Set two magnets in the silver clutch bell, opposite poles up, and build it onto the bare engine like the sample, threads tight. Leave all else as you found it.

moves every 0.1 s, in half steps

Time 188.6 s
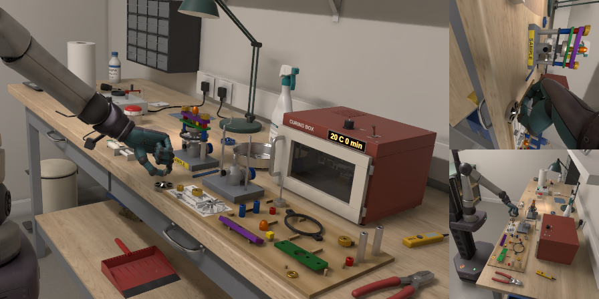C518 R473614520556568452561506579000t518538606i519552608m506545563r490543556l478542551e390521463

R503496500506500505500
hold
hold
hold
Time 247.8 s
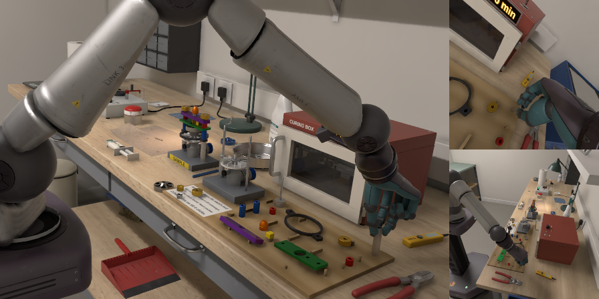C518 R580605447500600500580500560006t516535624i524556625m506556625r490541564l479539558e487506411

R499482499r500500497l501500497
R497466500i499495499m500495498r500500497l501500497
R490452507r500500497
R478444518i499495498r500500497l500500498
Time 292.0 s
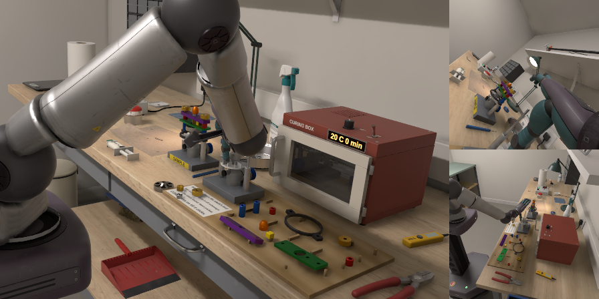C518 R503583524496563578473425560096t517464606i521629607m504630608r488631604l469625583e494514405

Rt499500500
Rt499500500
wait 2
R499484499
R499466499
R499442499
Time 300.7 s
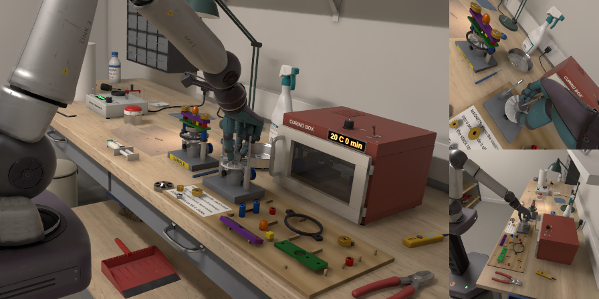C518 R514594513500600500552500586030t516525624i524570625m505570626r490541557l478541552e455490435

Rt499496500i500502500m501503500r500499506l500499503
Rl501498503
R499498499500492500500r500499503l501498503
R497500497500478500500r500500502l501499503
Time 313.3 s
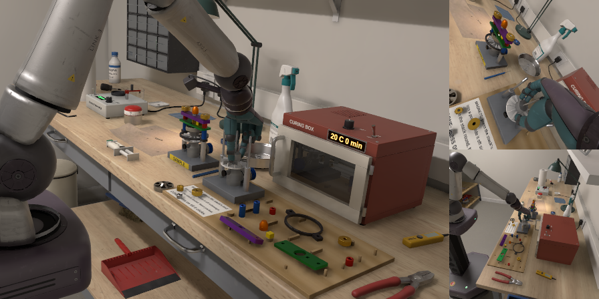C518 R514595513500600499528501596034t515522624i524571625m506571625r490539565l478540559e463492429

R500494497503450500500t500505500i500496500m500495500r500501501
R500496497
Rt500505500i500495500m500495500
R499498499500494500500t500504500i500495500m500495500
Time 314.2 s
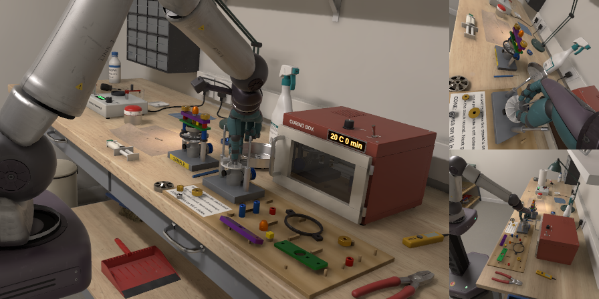C518 R514594513500600500506500600019t515531624i524564626m506565626r490540566l479539559e470495426

Rt503526489i498485495m499484493
R500498497500506500500r500500497l501500497
R499498499500516500500r500500497
R499498499500530500500t502525490l501501498
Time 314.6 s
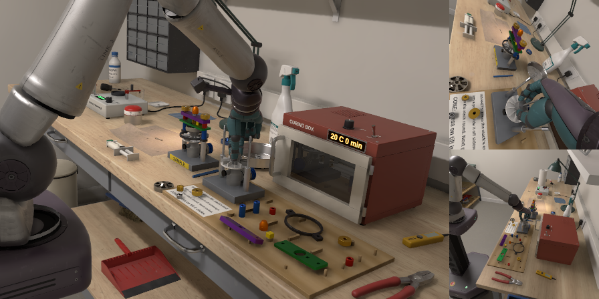C518 R514595513500600500509500600016t516532623i524563625m505564625r490540562l479539556e469495427

R499498499500542500500r500500497l500500498
R499498499500550500500
R497498497500554500500r500501497l500500498
R500498497501552499500
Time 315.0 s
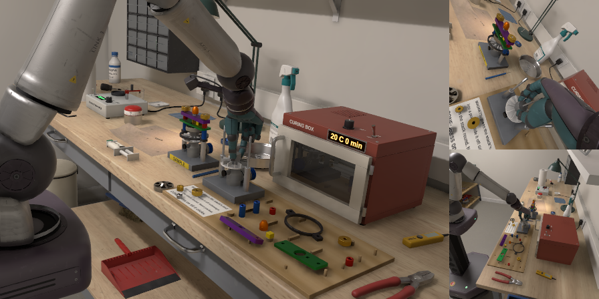C518 R514595513499600500533501594016t515532624i524563625m505564625r490540559l479540553e462492430

R500498497501546499500
R500498497501536499500r499501499l500501499
hold
hold
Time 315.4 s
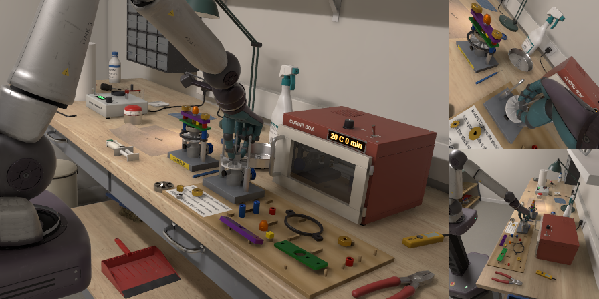C518 R514595513500600500552500585016t515532624i524563625m505563625r490541557l478541552e455490434

Rr500501499l500501499
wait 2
Rt502519494i498490497m500489496
Rt501507498i499496499m500496499
Rt500499500i500501500m500501500
Rt500497500i500503500m500503500
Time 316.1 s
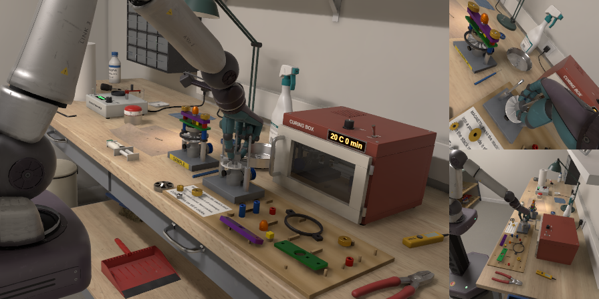C518 R514594513500600500553500585019t515530624i525564625m505564626r490542556l478542551e454490434

Rt500496500i500505500m500505500
Rt500493500i500507500m500507500r500499504l500498504
Ri499505500m501504500l500499503
Ri499502500r500499507l501498505
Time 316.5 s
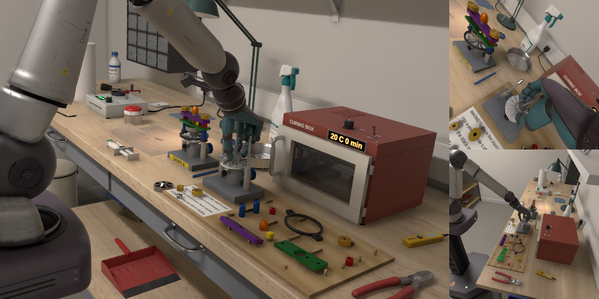C518 R514595513500600500554500584032t515524624i524571625m505571626r490541559l478540554e454490434

R497498497500498500500t500499500r500499505l501499504
R497500497500484500500r500499505l501499504
R498500496500468500500r500500502
R501500496500448500500r500500502l500500502e558514467
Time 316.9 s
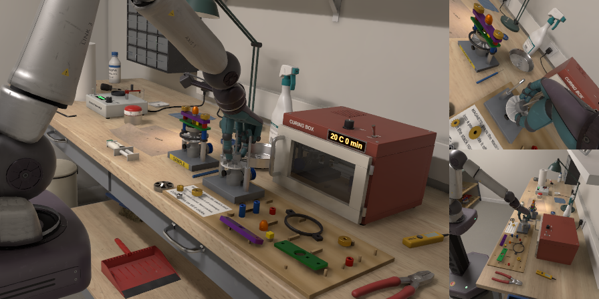C518 R513595513500600500548500588033t515523624i524571625m506571626r490540565l479539559e457491433

R503496497500436500500r500500501l500500501
R501494499501434501500
R500496500501442501500t500504500i500495500m500494500
R500496497503460500500
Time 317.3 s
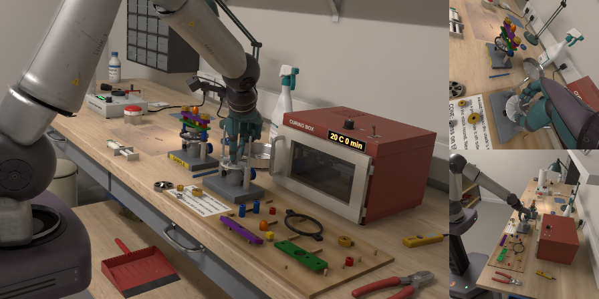C518 R514595513500600499516501599031t515524624i524570625m506569626r490540566l479539560e466494428

Rt500504500i500495500m500494499
Rt500503500i500495500m500494499
R499498499500496500500t500503501i500495500m500499500
Rt500503501i500500499
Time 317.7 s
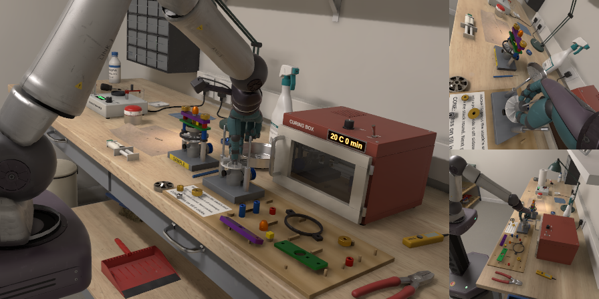C518 R514594513500600500506500600022t515528624i524564626m506565626r490540566l479539560e469495427

R498500496t500504500i500501499
Rt500502500i500499500m500499500
Rt500511497i499492499m500493498r500500499l500500499
Rt501520493i498487497m500488495r500500497l501500497
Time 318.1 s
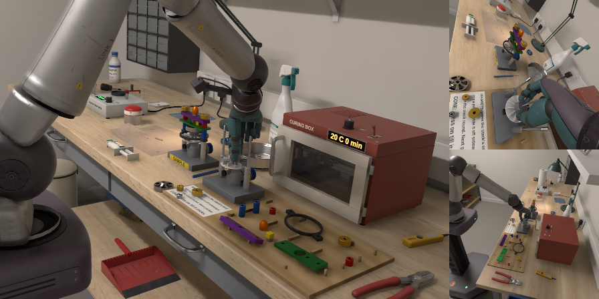C518 R514594513500600500506500600018t515531625i524564626m506565626r490540566l478539559e469495427

R499500499500502500500t503527489i497484495m500485493
R500498497500512500500r500500497l501501497
R499498499500522500500t502519493i498489496m499489495r500500497l501501497
R497498497500536500500t502518494m499490496r500500497
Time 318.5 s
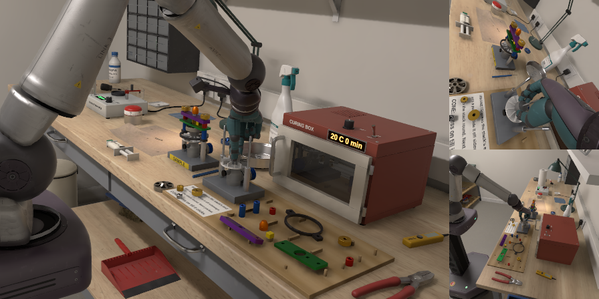C518 R514595513500600500513500599017t515532624i524563625m506564625r490540561l479540555e468494427

R498498496500546500500r500500497l500500498
R498498496500552500500i499490497r500500497l500500498
R500498497500554500500t503520493i498489497m500489496l500500498
R500498497500550500500t503523492i498488496m500488495r500501498l500501498
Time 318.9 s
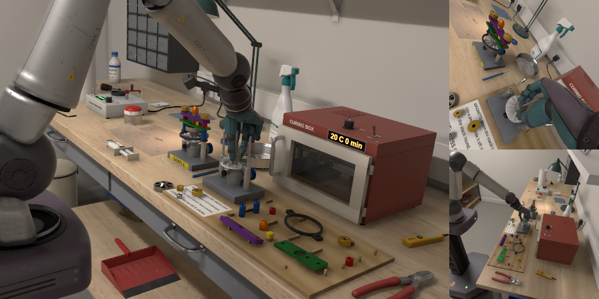C518 R514595513500600500536500593017t515532624i524563625m506564625r490540558l479540553e461492431

R500498497500542500500t503525490i497486495m500487494
R500498497501528499500t503523492i498487496m500488495r500501499
R500498497501516499500t503520492i498488496m500489495r499501499l500501499
Rt502518494i498490497m499490496
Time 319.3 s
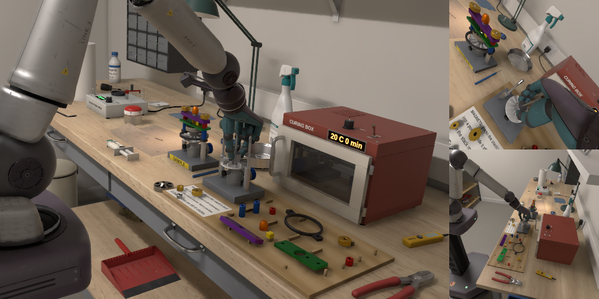C518 R514595513500600501553500585017t515531624i524563625m506564625r490541557l478541551e455490434

Rm499490496r500501499
Rr500502499
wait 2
Rt501510497i499495498m500495498
Rt500501500i500499500m500499500r500499500
Rt500498500i500502500m500502500
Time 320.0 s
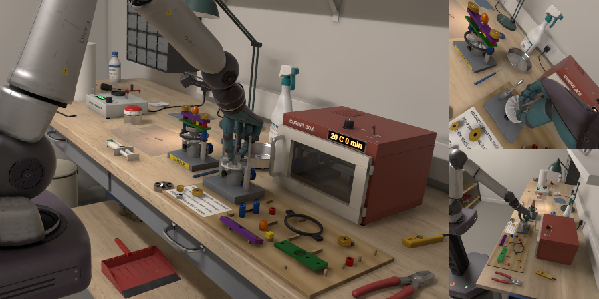C518 R514595513500600501553499585019t515530624i524564626m506565626r490543556l478542551e454490435

Rt500496500i500504500m500504500
Rt500493500i500507500m500507500r500499502l500499501
Rt500493500i500506500r500497503l500498505
Rt500496500i500503500m500502500r500499506l500499504
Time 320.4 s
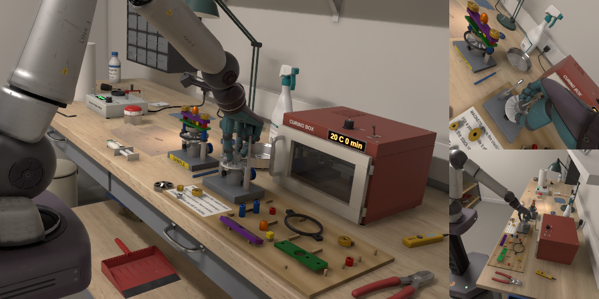C518 R514595513500600500554500584033t515523624i524571626m506571626r490540559l478540554e454490435

Rr500499504l501498504
R497498497500492500500r500500503l501499504
R497498497500476500500m501500500r500500502l501500504
R498500496499458501500r500500502
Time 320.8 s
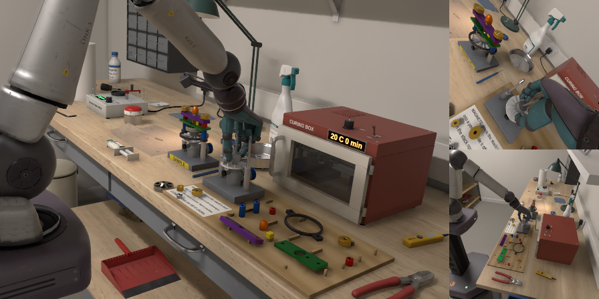C518 R513595513500600500550500587034t515522624i524571626m506571626r490540563l479539558e455490434

R501498496500440500500r500500502
R503496497500432500500r500500502l500500501
R501496499503434500500r500500502
R501496499503450500500t500505500i500494500m500494500
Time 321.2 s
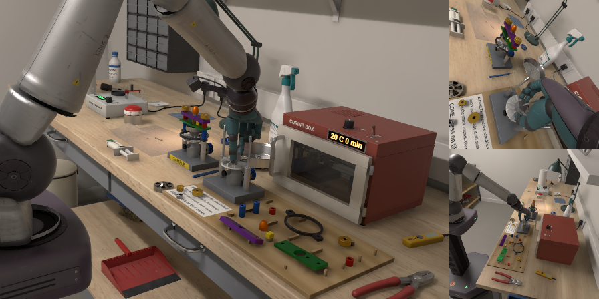C518 R514595513500600500515500599033t515523624i524571626m507571626r490540566l479539560e466493428

R500496497503470500500
Rt500505500i500494500m500494500
R499498499t500504500i500494500m500499500
Rt500504500i500494500
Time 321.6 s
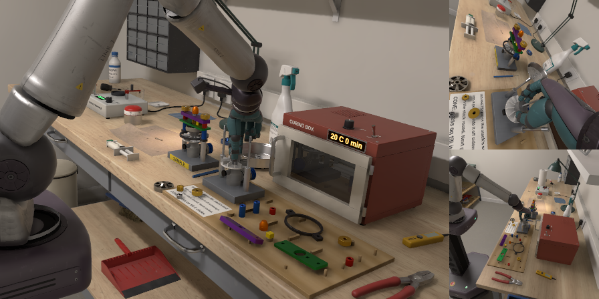C518 R514594513500600500506500600021t515529624i524564626m507566626r490540566l479539560e470495426

Rt500504500i500499499
Rt500504499i499496499m500496499
Rt501514496i498490497m499491497r500501498l500500498
Rt502523491i497485495m499487494r500500497
Rt502518494i498488496m499490496r500500497l501500497
R500498497500506500500r500500497
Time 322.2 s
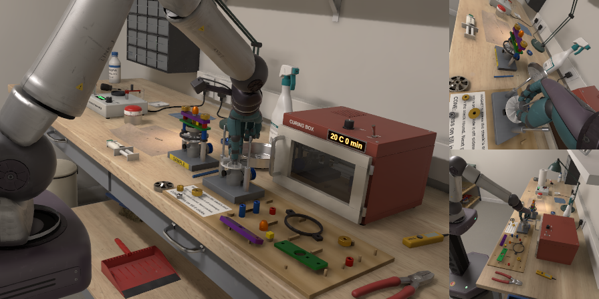C518 R514595513500600500506500600017t515531624i524562626m506564625r490540563l479539557e470495426

R500498497500516500500r500500497l501501498
R498498496500528500500r500500497l500500498
R498498496500542500500
R500498497500550500500t502519493i498488496m500490496r500500497l500500498
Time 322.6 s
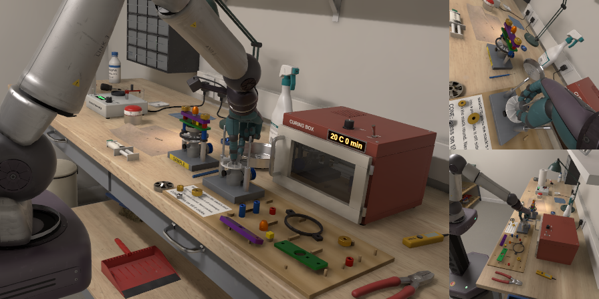C518 R514595513500600500522500598017t515531624i524562626m506564625r491540560l479540555e467494427

R500498497500554500500t503522492i497486495m500489495l500501498
R500498497500552500500t503524491i497485495m500487495l500501498
R498498496500546500500t503521492i497486495m500489495r499501498l500501498
R498498496500536500500t503524491i497485495m500488495
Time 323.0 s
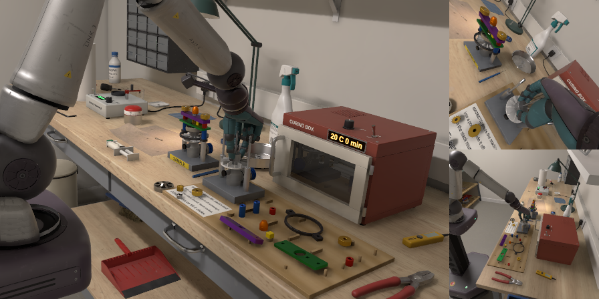C518 R514595513499600500547500588017t515532624i524562626m506564625r490541557l478541552e458491432

Rt503521492i498486495m500489495r500501499l500501499
Rt503524491i498485495m499487495r500502499l500501499
Rt503525490i497484494
hold
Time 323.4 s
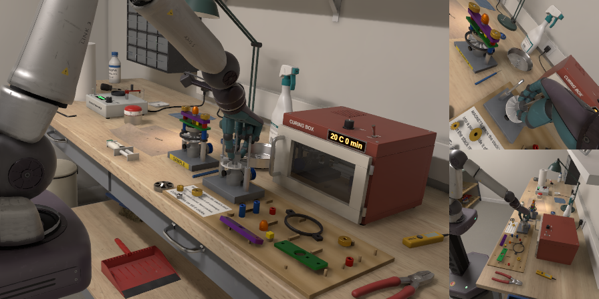C518 R513595513499600500553500585016t515532624i524562626m505564625r490542556l478542551e455490434

Rm500487494
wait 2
Rt502513496i499492498m500493498
Rt500501500i500499500m499500500
Rt500498500i500502500m500502500
Rt500496500i499504500m500504500
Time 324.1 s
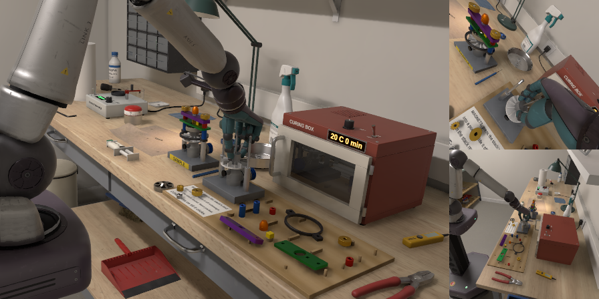C518 R513594513499600500553500585021t515530624i524565626m506566626r490543556l478542551e454490434

Rt500493500i499508500m500507500r500499502l500499501
Rt500493500i499507499r500497503l501497503
Rt500496500i500504499m500502499r500498506l500499504
Ri500500499r500499504l500499503
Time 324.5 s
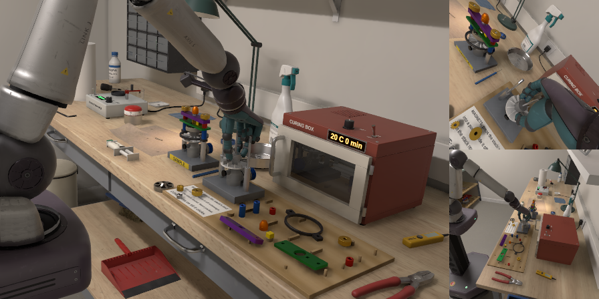C518 R514595513499600500553500585034t515523624i523572625m506572625r490540561l478540554e454490434

R499498499500492500500m501499500r500500503l500501504
R499498499500478500500i500499500r500500502l501499504
R500498497500458500500r500500502l501499504
R503498497501440499500r500500502
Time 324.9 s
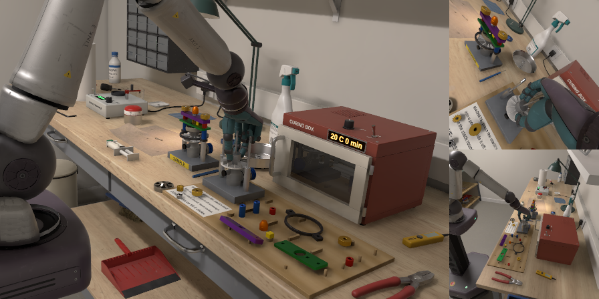C518 R513595513499600499541501591033t515523624i523571625m506571625r490540564l479539559e458491432

R503496497501432499500r500500502
R501496499503436500500r500500502
R501496499503450500500t500504500i500496500m500495500
hold
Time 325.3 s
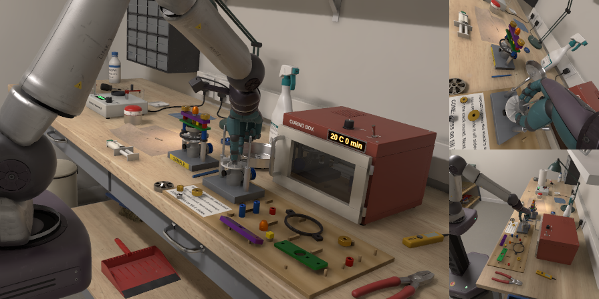C518 R514595513500600500509500600029t515525624i523569625m506568625r490540566l479539560e468494426

Rt500504500i500496500m500495500
R497498497500494500500t500503500i500496500m500495500
Rt500503500i500496500m500495500
Rt500503500i500496500m500500499
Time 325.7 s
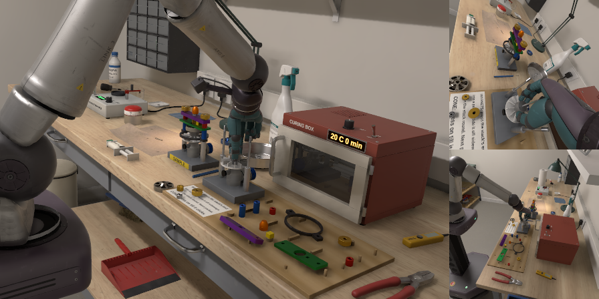C518 R514594513500600500505500600021t515529624i524564625m506565626r490540566l479539560e470495426

Rt500504500i500501500m500500499
Rt500503499i500498499m500496498
Rt501512496i499493498m499490497r500501498l500501498
Rt502520493i498488496m499486495r500500497l501500497
R500498497500506500500t503524491i498487496m499484494r500500497l501500497
R500498497500516500500t503525491i498487496r500500497l501500497
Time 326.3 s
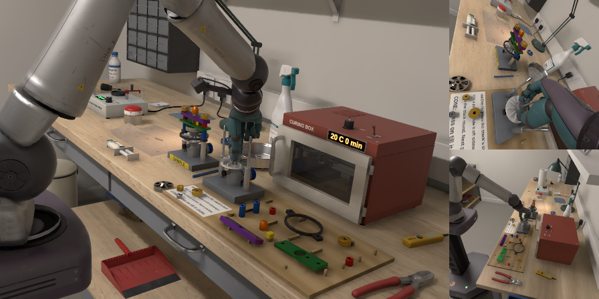C518 R514595513500600500506500600017t515531623i523563625m506563625r490540563l479539557e470495426

R500498497500530500500r500500497
R500498497500542500500r500500497l500500498
R500498497500550500500r500500497l500500498
R498500496500554500500
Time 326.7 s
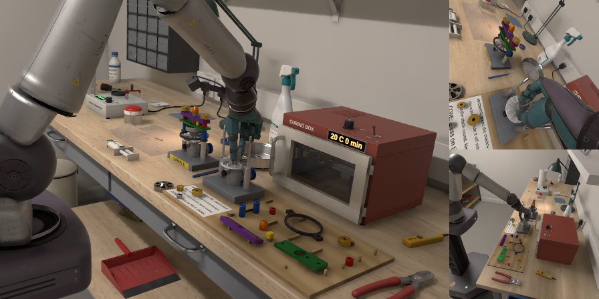C518 R514595513500600500525500597017t515531624i523563625m505563625r490540559l479539554e465493428

R498498496501552499500r500501498l500501498
R498498496501548499500
R498498496500536500500
Rr499501499l500501499
